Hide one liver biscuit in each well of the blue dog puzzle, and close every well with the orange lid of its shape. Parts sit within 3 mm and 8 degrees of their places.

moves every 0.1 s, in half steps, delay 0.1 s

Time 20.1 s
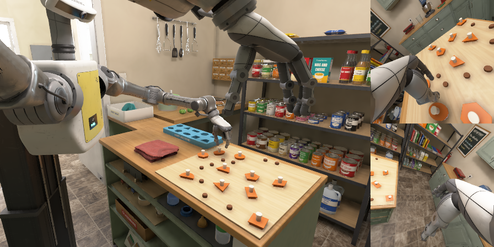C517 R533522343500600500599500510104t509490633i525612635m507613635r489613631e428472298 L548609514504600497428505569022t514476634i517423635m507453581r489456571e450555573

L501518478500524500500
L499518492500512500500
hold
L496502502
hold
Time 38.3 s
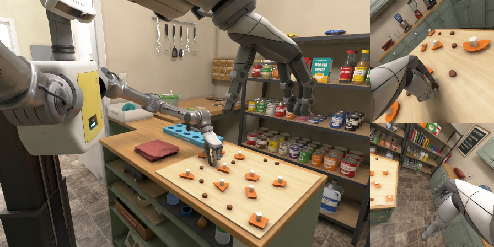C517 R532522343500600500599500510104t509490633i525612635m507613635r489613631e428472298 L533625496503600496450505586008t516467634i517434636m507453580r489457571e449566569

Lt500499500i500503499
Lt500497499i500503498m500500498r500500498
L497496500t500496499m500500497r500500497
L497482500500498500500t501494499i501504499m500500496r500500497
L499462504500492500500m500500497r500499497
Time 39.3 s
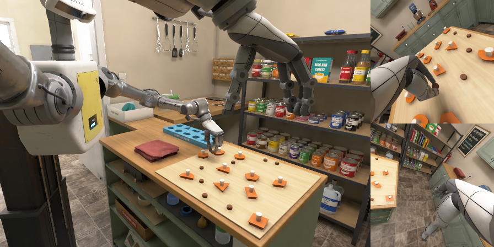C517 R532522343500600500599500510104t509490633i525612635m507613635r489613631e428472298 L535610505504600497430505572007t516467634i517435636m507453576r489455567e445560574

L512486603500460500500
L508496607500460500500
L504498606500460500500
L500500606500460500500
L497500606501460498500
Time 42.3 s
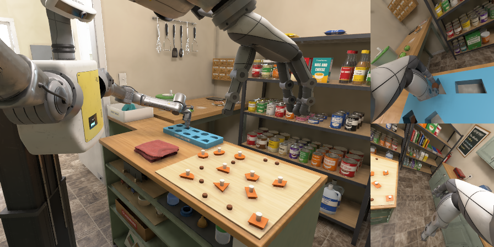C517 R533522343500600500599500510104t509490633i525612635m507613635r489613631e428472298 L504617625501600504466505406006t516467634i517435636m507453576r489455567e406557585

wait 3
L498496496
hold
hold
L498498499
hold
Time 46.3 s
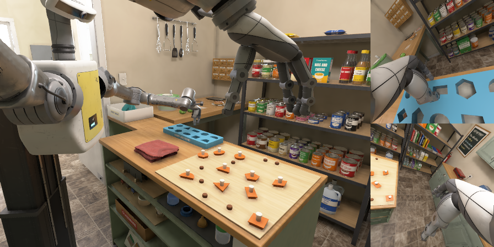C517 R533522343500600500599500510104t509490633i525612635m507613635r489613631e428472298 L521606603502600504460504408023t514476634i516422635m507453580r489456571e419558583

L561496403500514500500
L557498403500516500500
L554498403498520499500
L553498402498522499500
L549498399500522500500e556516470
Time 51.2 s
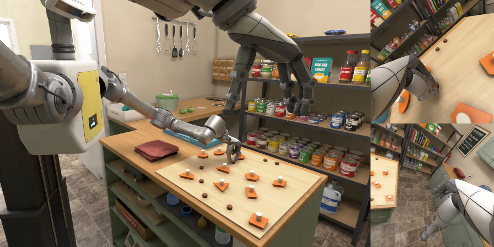C517 R533522343500600500599500510104t509490633i525612635m507613635r489613631e428472298 L561625502504600502416504446006t516465634i517434635m507453578r489456570e466582541

hold
Lm500500498r500499498
hold
L499494502e506492502
L499478502e509486504
L496458505e510482510
L485436519500498500500
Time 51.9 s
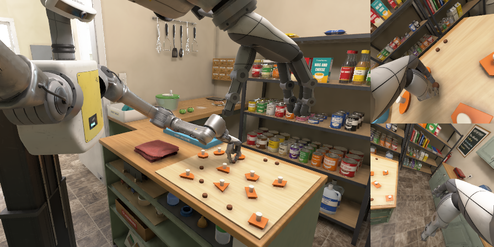C517 R533522343500600500599500510104t509490633i525612635m507613635r489613631e428472298 L561623502504600502416504446006t516465634i517434635m507453575r489455566e466581542

L474424538500496500500
L455434562500496500500
L442456582500494500500
L434478596500492503500e438484568
L433492597500490503500e430482568
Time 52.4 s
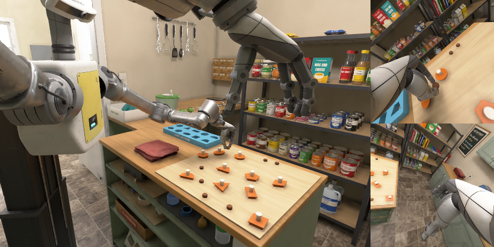C517 R533522343500600500599500510104t509490633i525612635m507613635r489613631e428472298 L553608513505600502418505444006t516465634i517434635m507453575r489455566e461576553

L432498599500488500500e426484564
L433500597500486500500e423486557
L432500599500482503500e425484551
L431498596500480503500e428480545
L431500596502478501500e426480541
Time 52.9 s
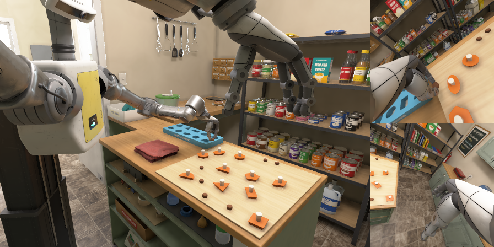C517 R532522343500600500599500510104t509490633i525612635m507613635r489613631e428472298 L536607539504600503425505434006t516465634i517434635m507453575r489455566e441572570

L431498596502478501500e428474538
L433500597502476501500
L434498596500476500500
L433498594500476500500
L433498594502476501500e433464524
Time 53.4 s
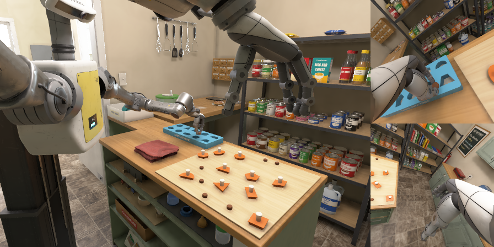C517 R532522343500600500599500510104t509490633i525612635m507613635r489613631e428472298 L519607564503600503439504421006t516465634i517434635m507453575r489455566e421565580

L433500594502476501500e436462521
L434500593502478501500e438460518
L436498590502482501500
L439498587502484501500
L443500577500486500500
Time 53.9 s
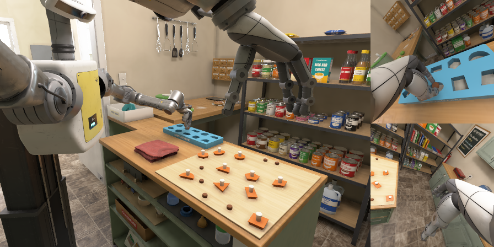C517 R532522343500600500599500510104t509490633i525612635m507613635r489613631e428472298 L502607589502600504456504410006t516465634i517434635m507453575r489455566e403555586

L449504569500486500500
L458512558502490501500
L465522546502492501500
L474528533e487504497
L483530522501496498500e492510497
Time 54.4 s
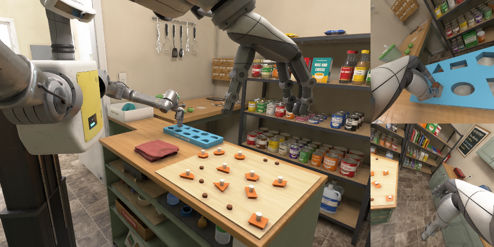C517 R532522343500600500599500510104t509490633i525612635m507613635r489613631e428472298 L491610607501600504466504406006t516465634i517434635m507453575r489455566e392550587

L490526510501496498500e500512497
L494520501e502514497
L498510499
hold
hold
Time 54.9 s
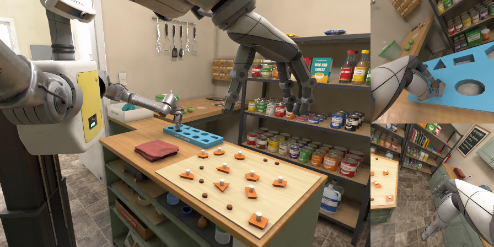C517 R532522343500600500599500510104t509490633i525612635m507613635r489613631e428472298 L489616610502600504468504405006t516465634i517434635m507453575r489455566e391552586

hold
hold
hold
L498496496
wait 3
L497508498
L492516497502500501500
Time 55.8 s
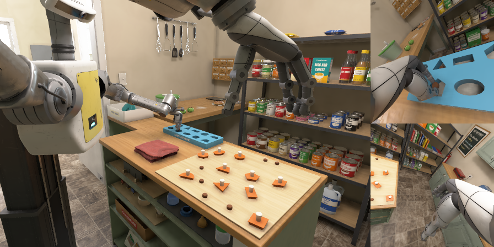C517 R532522343500600500599500510104t509490633i525612635m507613635r489613631e428472298 L489616610502600504468504405006t516465634i517434635m507453575r489455566e391552586

L494518498t499496499
L497514498t499496499
L498506499t499496499
Lt499497499i501504499
Lt499498500
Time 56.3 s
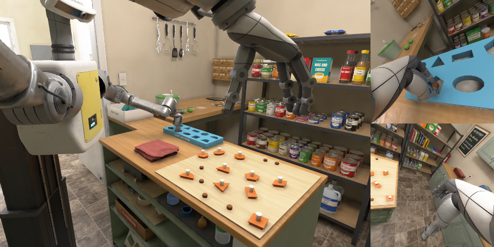C517 R532522343500600500599500510104t509490633i525612635m507613635r489613631e428472298 L488620609501600505468505405005t516464634i517434635m507453575r489455566e391555585

Lt499498500
Lt499498500i500503499
Lt500499500i500501500
L498498499t500500499i499500500
Lt500501500i500499500
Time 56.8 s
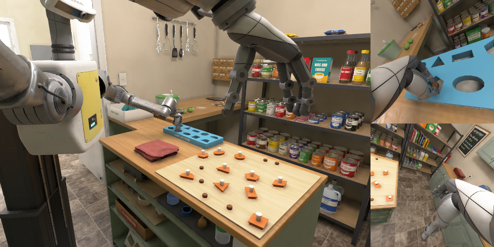C517 R532522343500600500599500510104t509490633i525612635m507613635r489613631e428472298 L488620609501600505468505405005t516464634i517433636m507453575r489455566e391555585

L498496499t500502500
L497494498i500499500
L497494498t500503500
L498492499
L498490499
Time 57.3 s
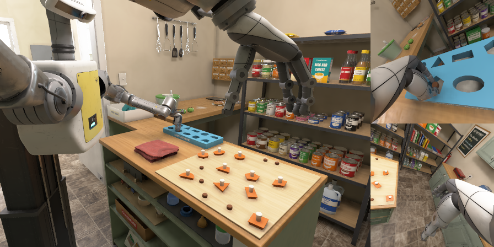C517 R532522343500600500599500510104t509490633i525612635m507613635r489613631e428472298 L488619609501600505468505405007t516465634i517431636m507453575r489455566e391554586

L498478499
L497464500m500500502r500501502
L498456499t500501501r500501503
L498458499i500499500m500501503r500501504
L498466499m500500502
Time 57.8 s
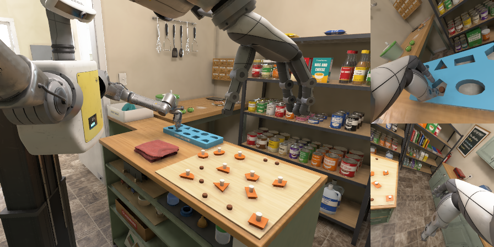C517 R532522343500600500599500510104t509490633i525612635m507613635r489613631e428472298 L488613609501600505468505405009t516467634i517431636m507453577r489456568e390551587

L498476499t500501500m500500502
Lm499500502r500500501
L498494499
Lm500500501
hold
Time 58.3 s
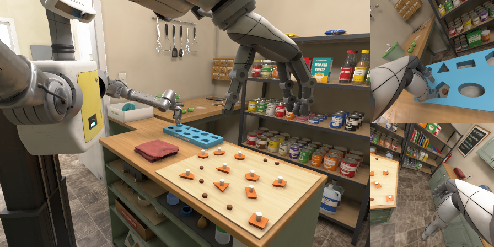C517 R532522343500600500599500510104t509490633i525612635m507613635r489613631e428472298 L488608609501600505468505405011t515469634i517430636m506453580r489457571e390548587

L500498497500502500500t500501500i500499500
L509498482500514500500t499504500i499496500e500488503
L519498462500528500500t499507500i500493500e500488503
L532498439500536500500
L542498422498538499500
L549496409500538497500t500502500
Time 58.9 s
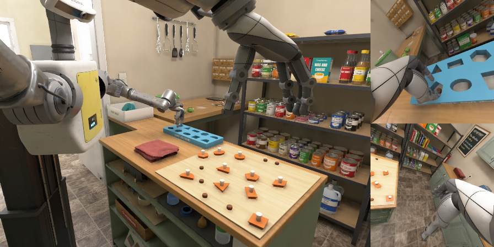C517 R532522343500600500599500510104t509490633i525612635m507613635r489613631e428472298 L492608602501600505453505412020t514475634i517424636m507453580r489457571e391546588

L550498402498538499500
L546498397498538499500e538522496
L544498393498540499500e541522496
L543498392498540499500e542526494
L540498392498540499500
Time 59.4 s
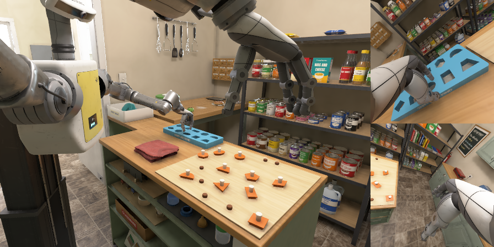C517 R533522343500600500599500510104t509490633i525612635m507613635r489613631e428471298 L505608577503600504426505433022t514476634i517423636m507453580r489457571e399552587

L536498391498540499500
L531500390498540499500
L528500388497540500500
L525498388497540500500
L524498387498540499500
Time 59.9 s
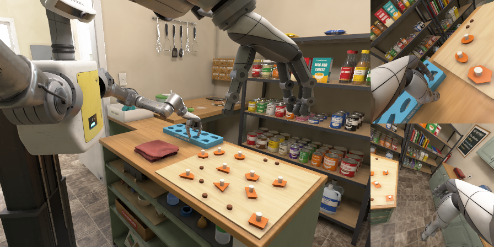C517 R532522343500600500599500510104t509490633i525612635m507613635r489613631e428472298 L514608548504600502407505464022t514476634i517423636m507453580r489457571e411560584

L519498386498540499500e557524481
L515498385499540502500
L512498389499540502500
L509498393498540499500
L505498398498540499500
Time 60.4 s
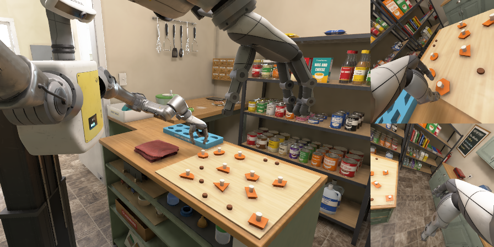C517 R533522343500600500599500510104t509490633i525612635m507613635r489613631e428472298 L519608519504600501400504499022t514476634i517423636m507453580r489457571e426567578

L501498407497538500500
L500500417497538500500
L499504429497538500500
L498508440499538502500
L497512452498538499500
